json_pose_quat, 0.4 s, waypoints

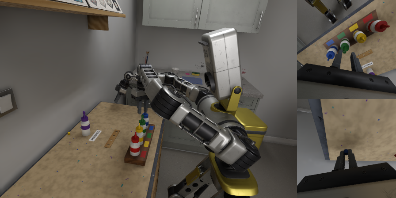R 606 -452 949, 42 8 -90, -24 97 -2, 12. L 395 -92 1072, 0 0 -100, 80 61 0, 26. Base. Camera 362 685 1481, 1 -91 -40, -100 -4 6
{"right": {"position": [0.606, -0.452, 0.949], "rotation": [0.218, -0.120, 0.968, 0.015], "gripper": 0.012}, "left": {"position": [0.395, -0.092, 1.072], "rotation": [0.000, 0.444, 0.896, 0.000], "gripper": 0.026}, "base": [0.000, 0.000, 0.000]}

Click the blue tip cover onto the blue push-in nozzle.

{"right": {"position": [0.545, -0.374, 0.987], "rotation": [0.175, -0.301, 0.936, 0.048], "gripper": 0.000}, "left": {"position": [0.401, -0.057, 1.076], "rotation": [0.001, 0.038, 0.999, 0.000], "gripper": 0.051}}
